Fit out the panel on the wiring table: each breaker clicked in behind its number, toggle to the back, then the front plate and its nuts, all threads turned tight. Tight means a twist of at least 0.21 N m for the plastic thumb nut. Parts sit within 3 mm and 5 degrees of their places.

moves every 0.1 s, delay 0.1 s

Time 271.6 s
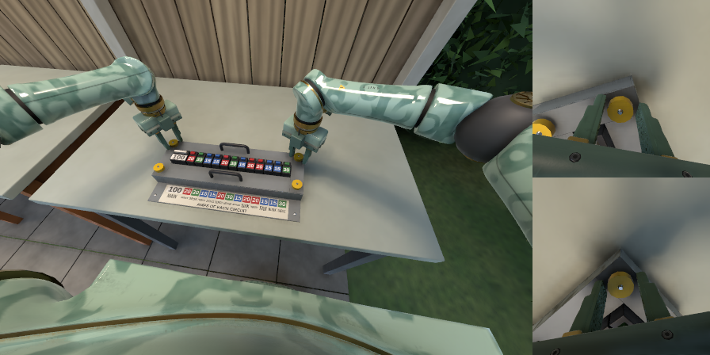C556 R524613343500600500586500449038e581544300 L421611360500600500554500584038e385546298 E509556

R500499500500450500500 L500499499501449500500
R500499499500449499500 L500500499500449501500
R500499499500449499500 L500500500500449501500
R500499500500449500500 L500499500500449501500e501492502
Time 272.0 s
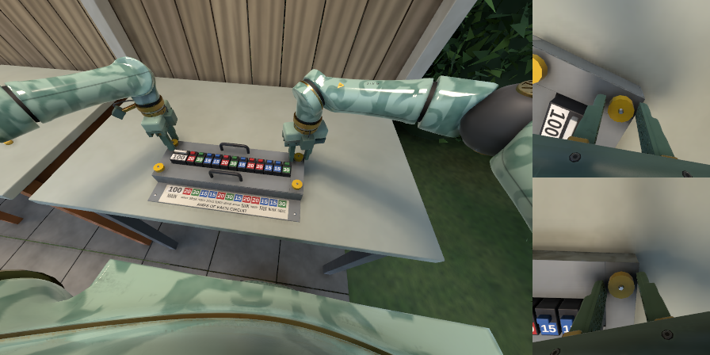C556 R524613343501600499597499523038e580540301 L421611360500600500481500598038e385544298 E509556

R501500500500449500500 L500499499500449501500
R501499500500449500500 L501499499501449500500
R500499499500449500500 L500500499501449500500
R499499499500449500500 L499499500500449500500
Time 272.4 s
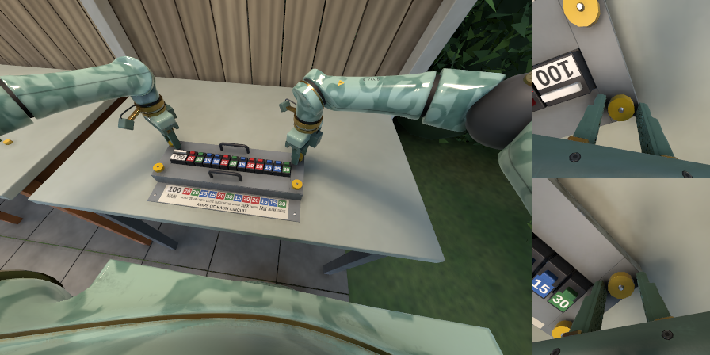C556 R524612343500600500553500585038e579537301 L421611360500600500417500556038e385541298 E509556

R500499500500450500500 L500499500500450500500
R500499500500450500500 L501500499500450501500e502492502
R500500499500449499500 L501499499500449501500
R500499499500449499500 L500499500500449501500
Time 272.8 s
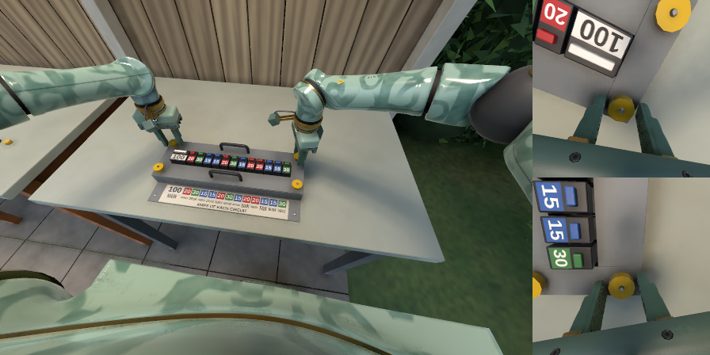C556 R524613343500600500479500598038e579535301 L421611360500600500402500482038e385539299 E509556

R500499500500449500500 L499500499500449500500
R500500500500456500484 L500499499500456500484
R500500499500494500500 L500499499500494500500
R500499499500533500500 L500499500500533500500
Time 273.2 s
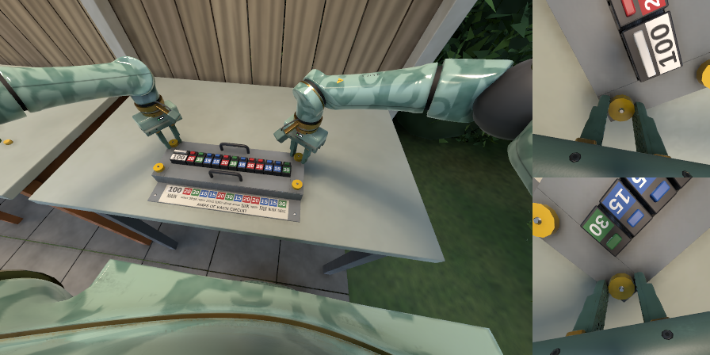C556 R524613343500600500424500565028e578533301 L421611360500600500432500427029e386537299 E509556

R501499499500551500500 L500499500500551499500
R501499499500554501500 L500499500500554499492e499503499
R501499499500554501493 L500499499500554499500
R501499499500554500500 L500499499500554499500
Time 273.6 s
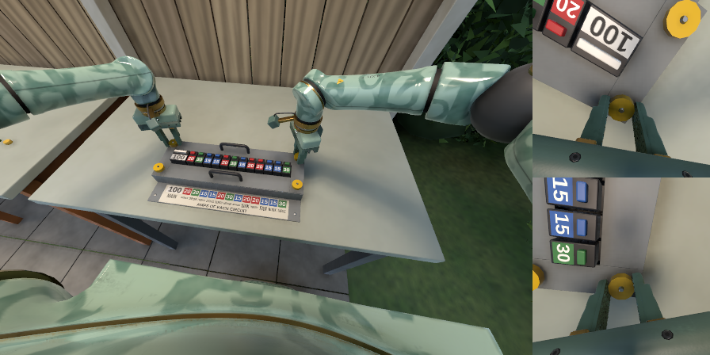C557 R524612343500600500488500599028e578534301 L421611360500600500400500492029e386539299 E509556

R501499499500554500500 L499499499500554499500
R501499498500553500500 L499499500500553499500
R501499498500554501500 L499499500500553499500
R501499498500554501500 L499499500500553499500
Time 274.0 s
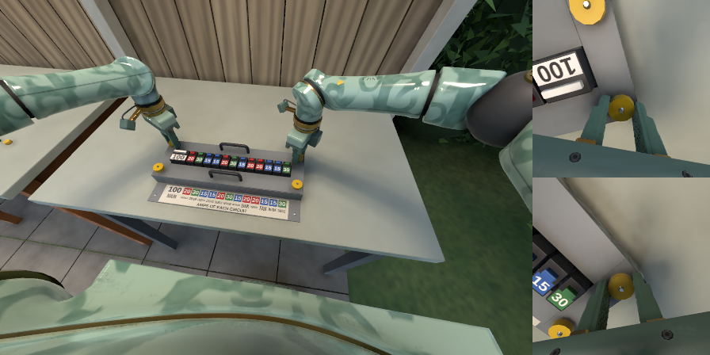C557 R524612344500600500564500577028e579536301 L421611360500600500426500567029e385542298 E509556

R500499498499554500500e503510499 L499499500499554499500e501503499
R500499498499554500500 L499499500499554500500
R500499498500554501500 L499499500500554500500
R500499498500551501500 L499499500500550499500
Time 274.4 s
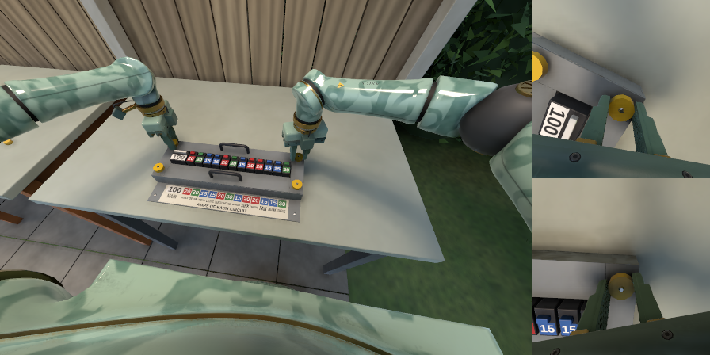C556 R524613344501600500600499505028e580540301 L421611360500600500498500600028e385544298 E509556

R500499497500532501500 L499499500500531500500
hold
hold
R500499498499500500500 L499499501500500500500
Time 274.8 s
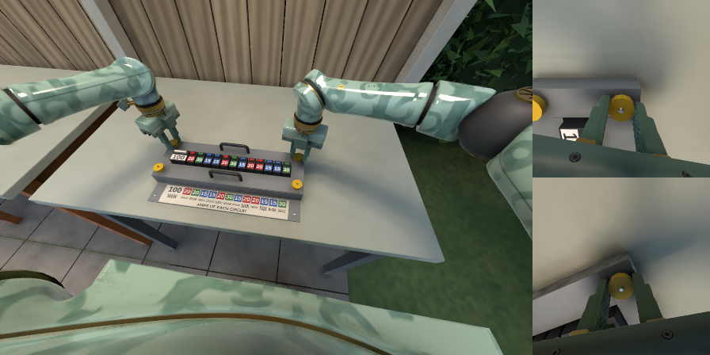C557 R524613344500600501595500468028e580542300 L422611360500600500536500593028e385546298 E509556

hold
hold
R500499498499510500490 L499499501500509500490
R500499498499521500500 L499499501500519500500
